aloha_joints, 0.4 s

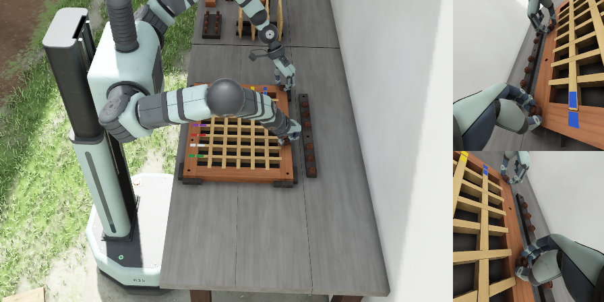R joints 120 11 34 100 11 6 -43, 533 -25 40, 0 1 -100, 76 65 0, 17, tips 13 23 104, 20 53 105, 5 53 105, -8 34 51. L joints 129 22 -5 101 -23 -6 -56, 532 243 40, 0 -1 -100, -77 64 0, 17, tips 12 -24 104, 20 -54 105, 5 -53 105, -8 -34 50. Torso joints 636. Base. Camera 369 -1045 1160, -2 65 -76, 100 4 1
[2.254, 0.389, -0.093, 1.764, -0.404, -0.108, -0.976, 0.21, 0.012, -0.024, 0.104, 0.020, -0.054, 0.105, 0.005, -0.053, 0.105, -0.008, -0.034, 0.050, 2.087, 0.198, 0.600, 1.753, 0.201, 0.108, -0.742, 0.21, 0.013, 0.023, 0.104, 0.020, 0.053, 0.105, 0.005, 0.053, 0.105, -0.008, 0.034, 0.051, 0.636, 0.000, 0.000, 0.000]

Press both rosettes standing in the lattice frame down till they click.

[2.255, 0.388, -0.093, 1.764, -0.404, -0.107, -0.975, 0.26, 0.012, -0.021, 0.104, 0.020, -0.056, 0.105, 0.005, -0.055, 0.105, -0.008, -0.034, 0.050, 2.085, 0.197, 0.600, 1.751, 0.199, 0.110, -0.743, 0.27, 0.013, 0.020, 0.105, 0.020, 0.056, 0.105, 0.005, 0.055, 0.105, -0.008, 0.034, 0.050, 0.636, 0.000, 0.000, 0.000]
